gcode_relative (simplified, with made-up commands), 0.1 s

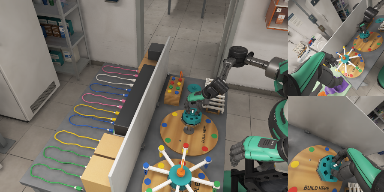R 455 -54 151, -7 4 -100, 96 -28 -8, 19, tips 15 29 124, 24 64 125, 6 63 125, -11 43 55, -22 42 51. L 267 355 417, 0 0 -100, -94 35 0, 46, tips 15 -16 125, 21 -77 126, 4 -77 125, -12 -78 122, -28 -80 109. Base. Camera 451 790 1023, 22 -70 -68, -96 -29 -1

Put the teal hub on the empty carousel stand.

T1 G91 G1 X0.5 Y-0.2 Z-0.7 A0.0 B0.0 C0.0 S4.4
T2 G91 G1 X0.0 Y0.0 Z0.0 A0.0 B0.0 C0.0 S46.2
